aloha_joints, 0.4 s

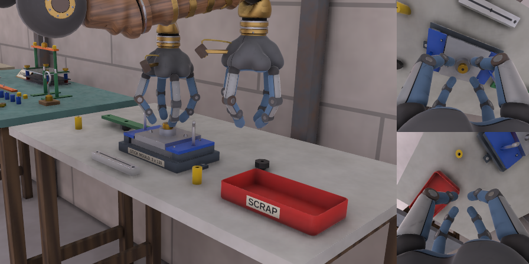R joints 22 9 -9 93 1 -102 -13, 589 -370 153, 0 0 -100, 100 0 0, 40, tips 0 -30 179, 29 0 178, 0 30 179, -29 0 178. L joints -8 24 -41 72 16 -91 22, 578 -106 107, 0 0 -100, -91 42 0, 59, tips 0 39 179, 39 0 178, 0 -39 179, -40 0 179. Torso joints 645. Camera -178 -999 392, 67 69 -27, 72 -69 2
[-0.132, 0.419, -0.722, 1.255, 0.272, -1.580, 0.380, 0.30, 0.000, 0.039, 0.179, 0.039, 0.000, 0.178, 0.000, -0.039, 0.179, -0.040, 0.000, 0.179, 0.384, 0.159, -0.156, 1.631, 0.024, -1.784, -0.229, 0.20, 0.000, -0.030, 0.179, 0.029, 0.000, 0.178, 0.000, 0.030, 0.179, -0.029, 0.000, 0.178, 0.645]

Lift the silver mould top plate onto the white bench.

[-0.148, 0.420, -0.722, 1.180, 0.268, -1.503, 0.370, 0.22, 0.000, 0.030, 0.179, 0.030, 0.000, 0.178, 0.000, -0.030, 0.178, -0.029, 0.000, 0.179, 0.384, 0.159, -0.156, 1.631, 0.024, -1.784, -0.229, 0.20, 0.000, -0.030, 0.179, 0.029, 0.000, 0.178, 0.000, 0.030, 0.179, -0.030, 0.000, 0.178, 0.645]
